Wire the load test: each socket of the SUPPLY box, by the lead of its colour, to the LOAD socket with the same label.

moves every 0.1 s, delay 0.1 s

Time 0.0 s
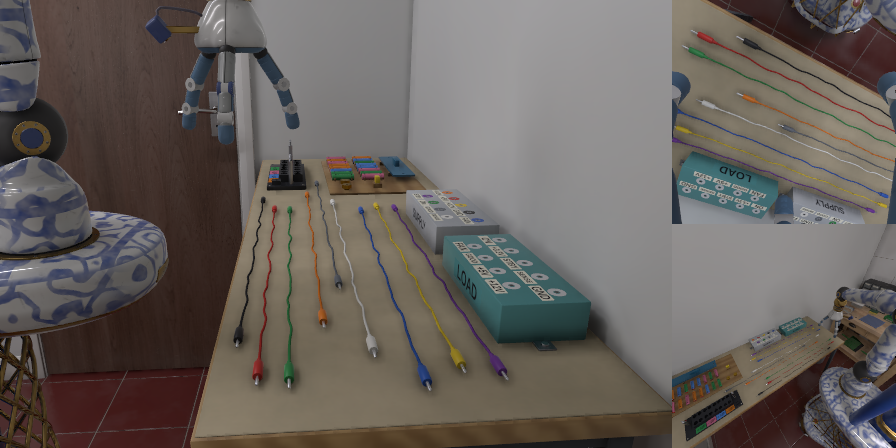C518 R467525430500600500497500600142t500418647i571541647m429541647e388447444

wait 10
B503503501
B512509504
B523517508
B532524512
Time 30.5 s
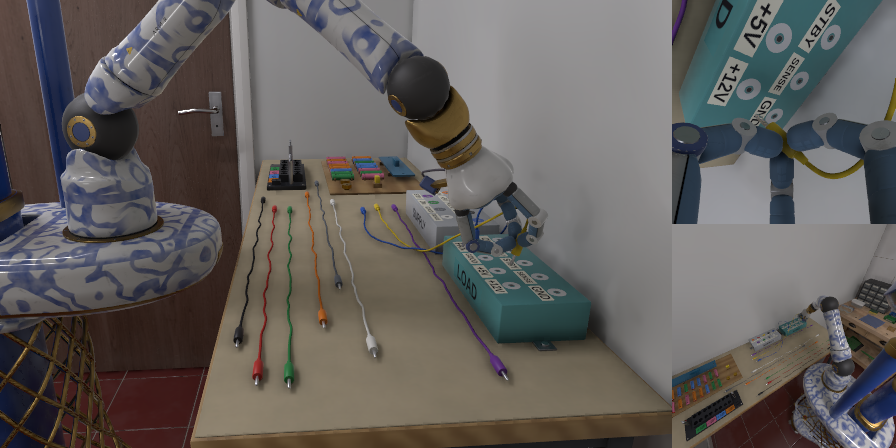C518 R561565421560580505579440510007t500490629i512504633m488505633e465473455

R499512500
hold
hold
hold
R502503501
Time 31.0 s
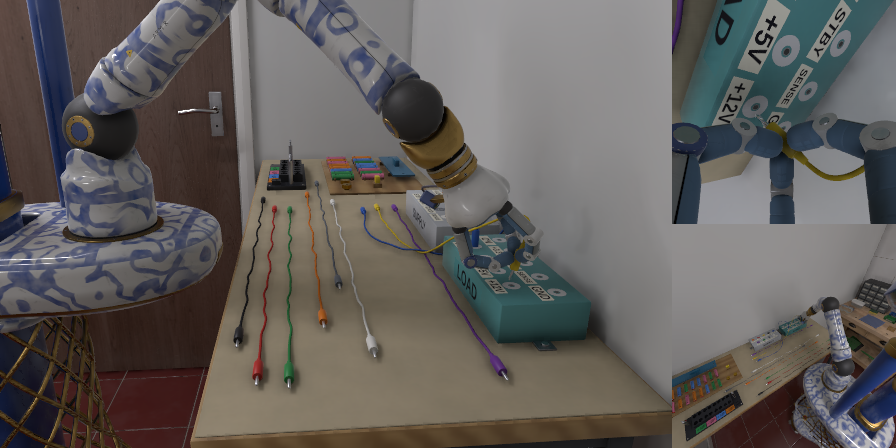C518 R561569421561579505579439507007t500490629i512504633m488505633e465474452

R503505501
R503504501
hold
R500501500
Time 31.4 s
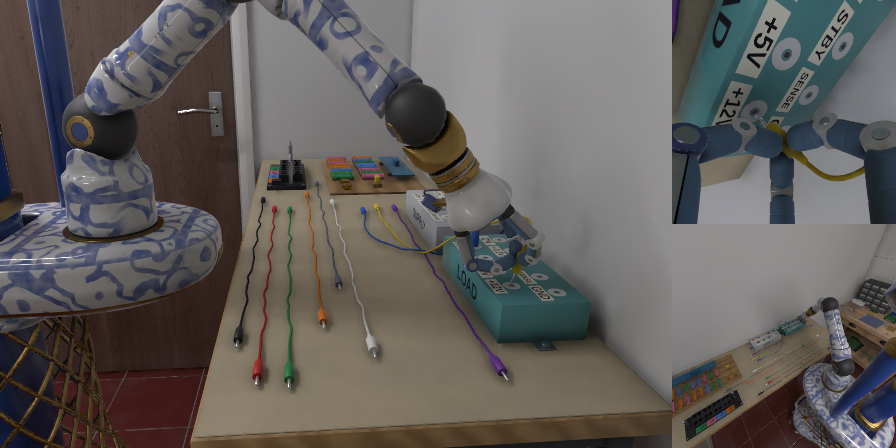C518 R562571422561579506579439507007t500490629i512504633m488505633e466475452

R500503500
R500504500
R499503500
R498501499500500505500
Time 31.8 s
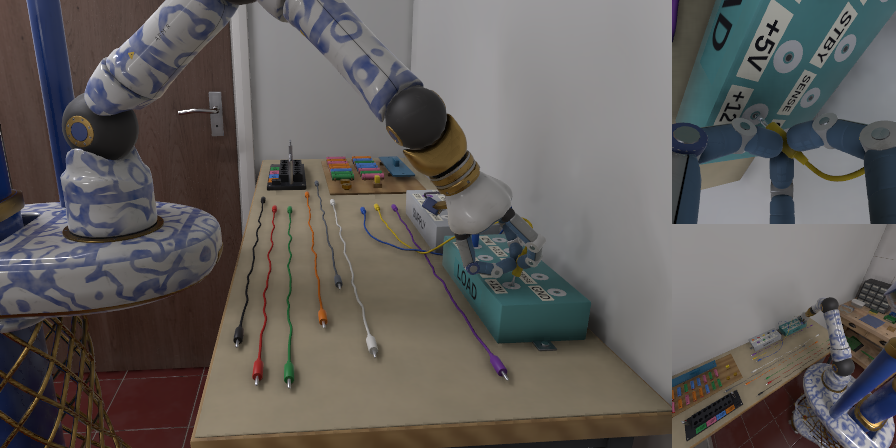C518 R562572422561579505579439507007t500490629i512504633m488505633e467476452

R497499499500500511500m508497495
R497499500499500514500
R497498500498500514500
R497498499498500514500i491499495
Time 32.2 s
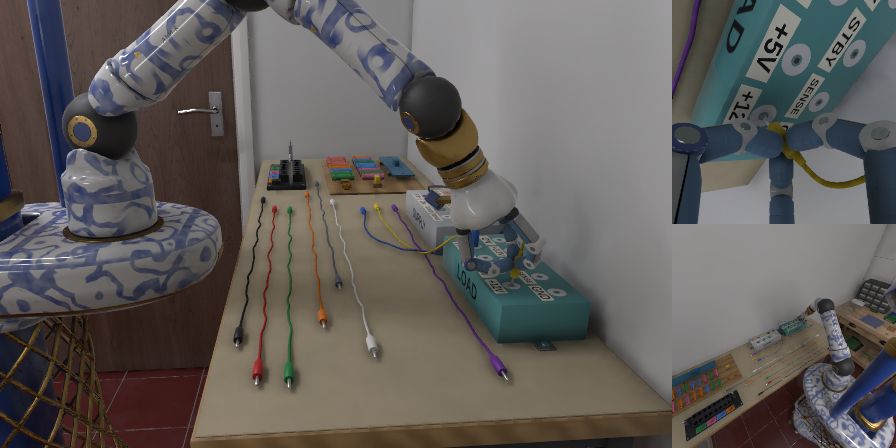C518 R561572422550586505586449507007t500490630i512504633m488504633e470478457

R497499499499501513500i491498495
R498500500499501508500t500501500m509498495
R499500500500500503500
hold
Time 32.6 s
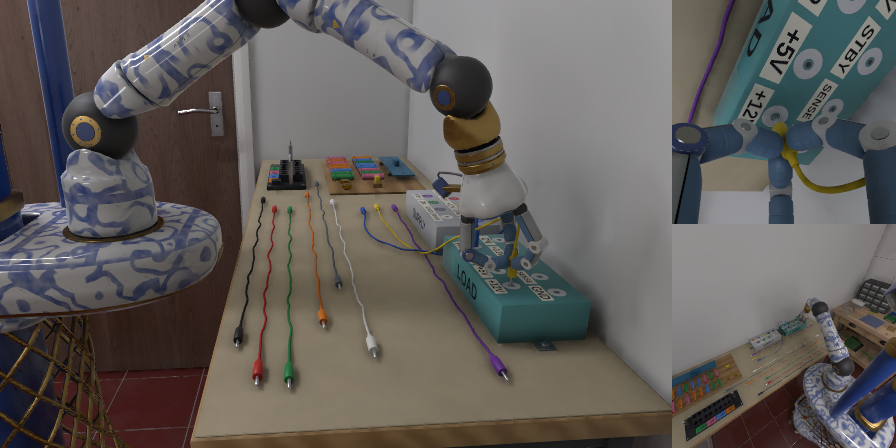C518 R560572421535594503593465508007t500491630i512504633m488504632e474483461

Rt500501500i490497495
Rm510497495
Rt500504498i487496492m512496492
R501500500t500508495i482493487m518493487
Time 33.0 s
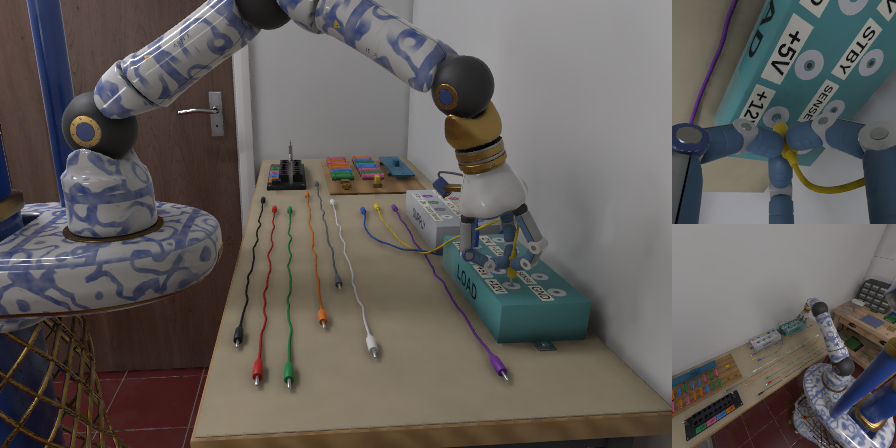C518 R559572421535594503593465508006t500491630i512504633m488504633e474483460

Rt500509494i481492485m519492485
R501502500
R500504500i480491484
R500505500
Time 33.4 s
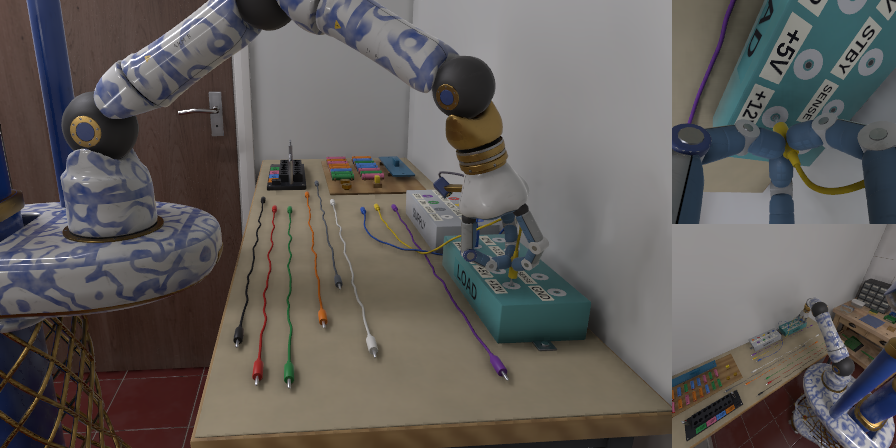C518 R560572421535594503593465508006t500492629i512504634m488504633e475484460

R500506500
R500507500
R500506500
hold
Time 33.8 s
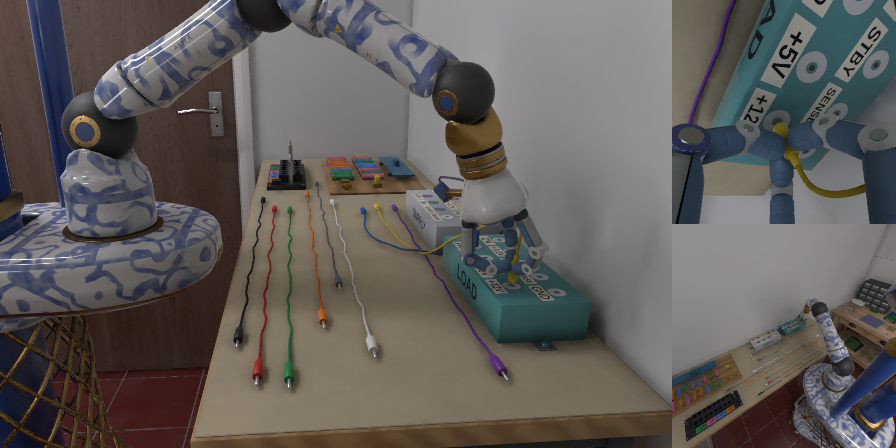C518 R560574421535594503593465508005t500492629i512505634m488505633e475484460

hold
hold
R500503501
Rt500506497i482491486m518492486
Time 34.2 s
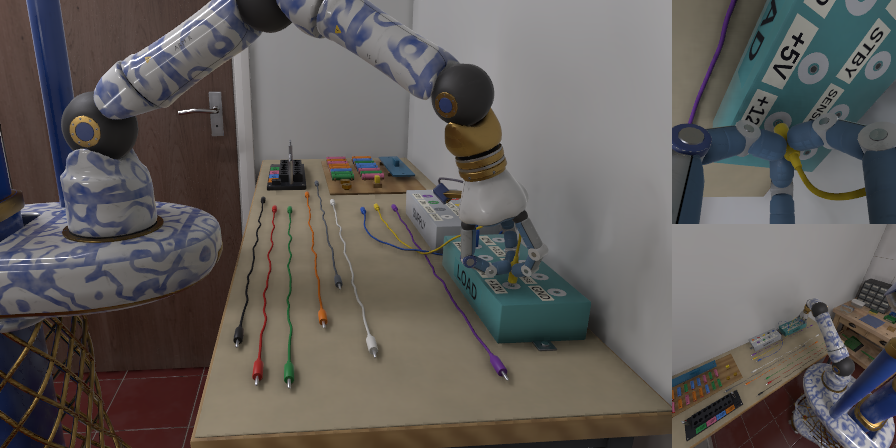C518 R560574421535594503593465508005t500493628i512505634m488505634e475484460

R500501500t500500501i490496492m510496492
R500499500t500493503i499501497m501501497
R501495500t500491504i503503499m497503499
R501491501t500491504i503504500m497504500
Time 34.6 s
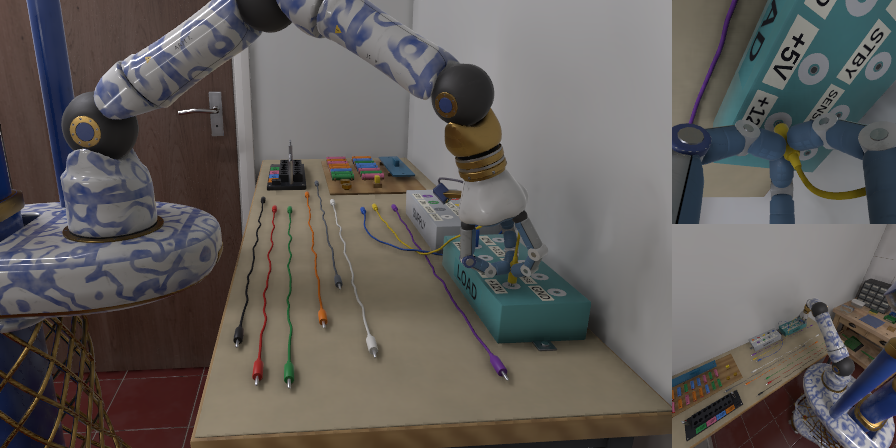C518 R560574421535594503593465507006t500491629i512505633m488504633e475484460

R501488501t500496502i502504500m497504500
R501490500t500505501i499501500m500501500
R501494500t500506500i499500500
R500497500t500506500i500499500m500500501
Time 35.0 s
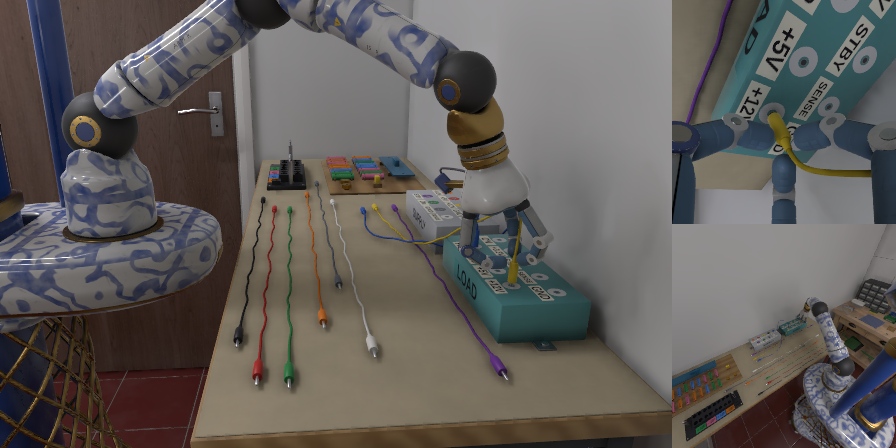C518 R560570421535594503593465508016t500485633i514508633m485509632e474483460

R500498500t500505499i501500500m499500500
Rt500505500
Rt500505500i500501500
Rt500505500
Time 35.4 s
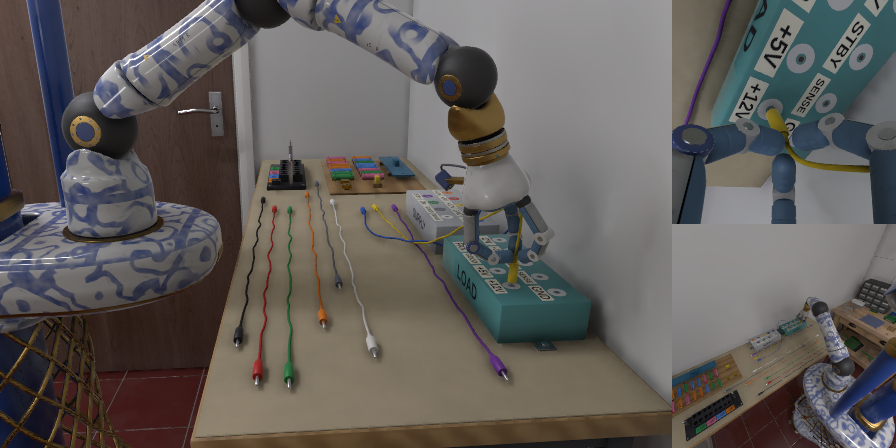C518 R560569421535594503593465508011t500492633i514507633m485508633e474483460

Rt500505500
R500501500t500502499i498499499m502499499
R500504500t500505496i493496496m507496496
R501507500t500508494i489493493m511494493
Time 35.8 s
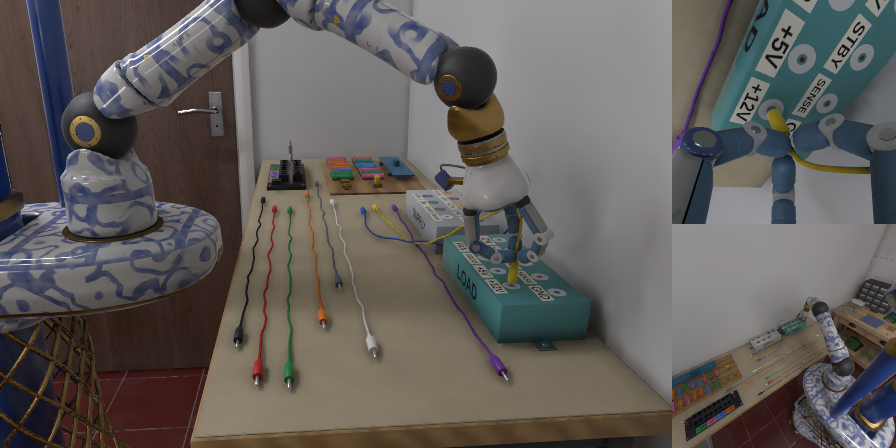C518 R560569421535594503593465508008t500496633i513508632m485508632e474483460

R501509500t500508494i489494493m511494493
R501509501
R501511501i492495495
R501513501
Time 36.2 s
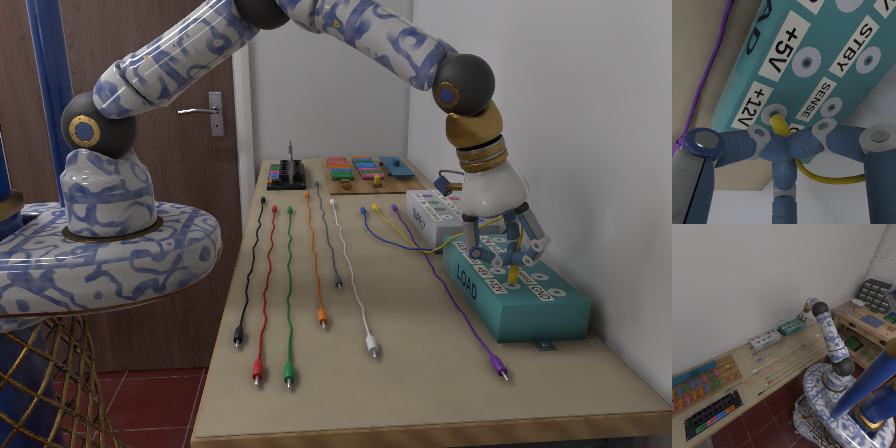C518 R560571421535594503593465508000t500500629i508506629m491506629e474483460

R502516501m507495496
R502517501t500505498
hold
R503510501t500503499i493495497m506495497
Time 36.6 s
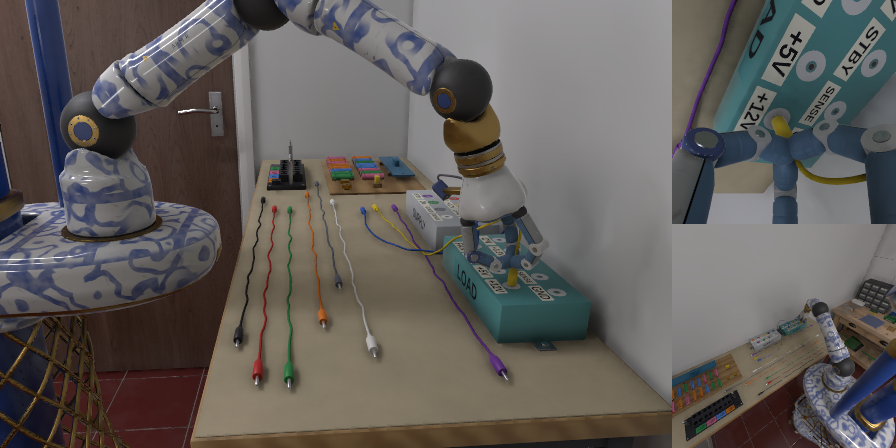C518 R559573421535594503593465508000t500500628i508506628m491506628e475484460

R503506501t500496502i498497501m502498501
R503501501t500487503i503500503m497500503
R502497501t500485504i505502504m496502504e502502505
R501495501t500486504i505504504e501501505
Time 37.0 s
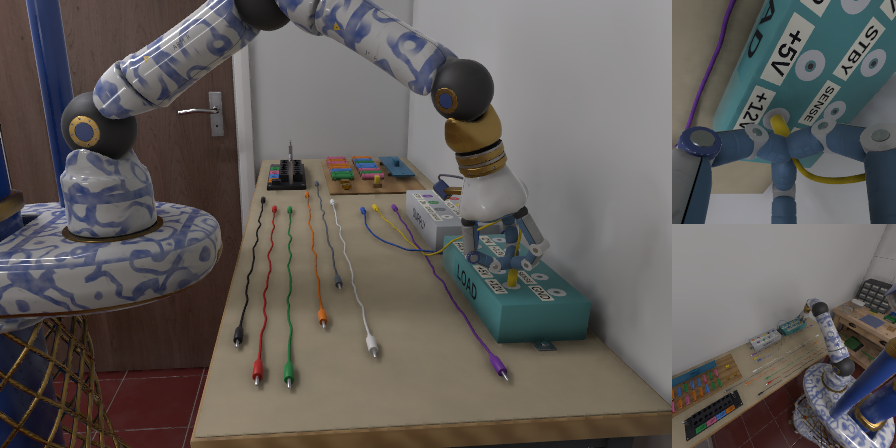C518 R560573421535594503593465508001t500496629i509504629m490505629e475484460

R500494500t500490503e499499502
R500495499t500497501e499498500
Rt500501500e500499500
Rt500503500i501501501
